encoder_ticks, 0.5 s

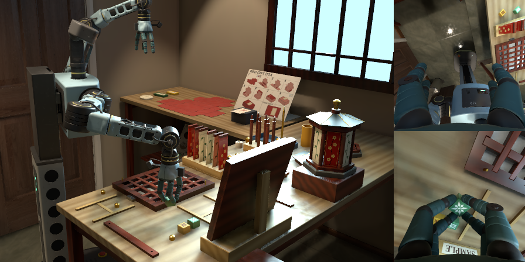R joints 74 123 -89 104 95 -76 -59, 217 -612 78, 0 -1 -100, 77 63 -1, 7, tips 19 -12 130, 19 11 130, -19 11 130, -19 -11 130. L joints 164 11 -135 64 -20 111 -54, 396 114 503, 0 0 -100, 0 -100 0, 112, tips 19 66 131, 19 -66 131, -19 -66 131, -19 66 131. Torso joints 666. Base. Camera -324 -1882 765, 43 85 -30, 89 -45 2
2894,3451,1034,3229,3129,1185,1373,7,19,-12,130,19,11,130,-19,11,130,-19,-11,130,3910,2170,516,2772,1817,3310,1428,112,19,66,131,19,-66,131,-19,-66,131,-19,66,131,666,0,0,2048

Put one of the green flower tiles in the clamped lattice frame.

2873,3272,1109,3391,3076,1150,1553,0,18,-7,128,19,2,126,-19,3,126,-19,-1,126,3910,2169,516,2770,1817,3311,1428,112,19,66,131,19,-66,131,-19,-66,131,-19,66,131,666,0,0,2048
